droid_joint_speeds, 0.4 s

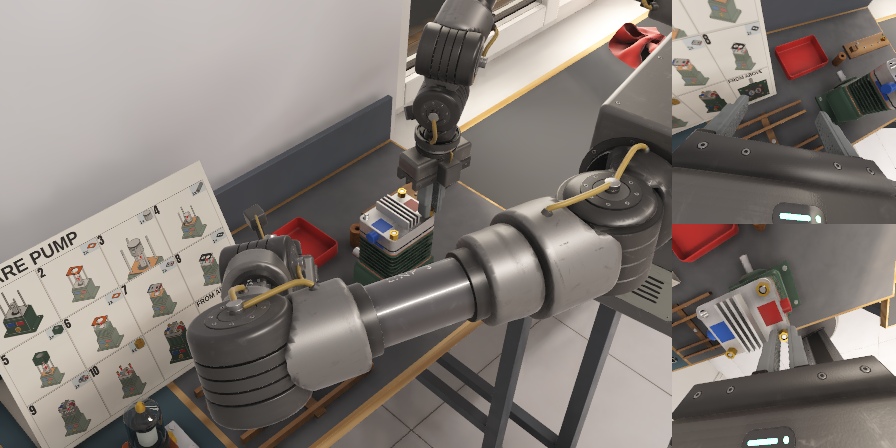R joints 100 -4 -112 106 -66 4 36, 415 9 211, 0 0 -100, -30 -96 0, 12. L joints 86 64 -114 118 -22 -16 -94, 519 280 196, 48 -46 -75, -69 -72 0, 94. Torso joints 850. Camera -101 934 1128, 45 -59 -67, -79 -61 0

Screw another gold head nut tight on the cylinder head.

[-0.09, 0.03, 0.11, -0.03, -0.12, -0.03, 1.98, 0.93, 0.00, 0.00, 0.00, -0.01, 0.00, 0.00, 0.00, 0.14, 0.001]
